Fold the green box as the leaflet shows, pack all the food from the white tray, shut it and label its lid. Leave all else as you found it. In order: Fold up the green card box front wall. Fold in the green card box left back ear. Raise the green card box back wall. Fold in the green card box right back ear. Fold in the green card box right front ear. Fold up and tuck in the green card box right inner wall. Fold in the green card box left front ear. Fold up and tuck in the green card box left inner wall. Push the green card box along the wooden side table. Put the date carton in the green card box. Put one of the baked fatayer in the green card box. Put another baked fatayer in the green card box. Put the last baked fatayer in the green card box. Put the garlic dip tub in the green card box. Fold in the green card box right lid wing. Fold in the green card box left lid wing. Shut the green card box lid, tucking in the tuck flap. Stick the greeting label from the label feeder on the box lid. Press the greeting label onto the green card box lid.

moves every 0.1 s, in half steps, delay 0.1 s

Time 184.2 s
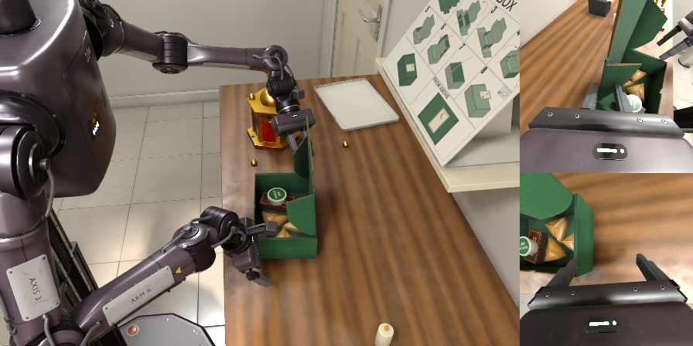C542 R493716411542588523509521403110e408661333 L522696481528559425406499465029e433635521

hold
L496500495499500502497
hold
L495498494500502500497
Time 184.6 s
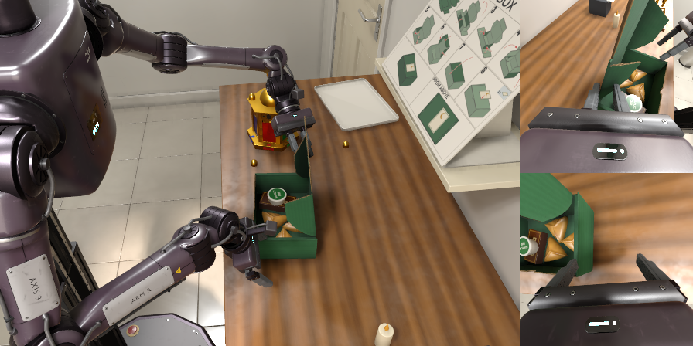C542 R493716411542588523509521403110e408661333 L522696481528559425406499465024e433635521

hold
L496500492499500502497
hold
L495500494499500502497
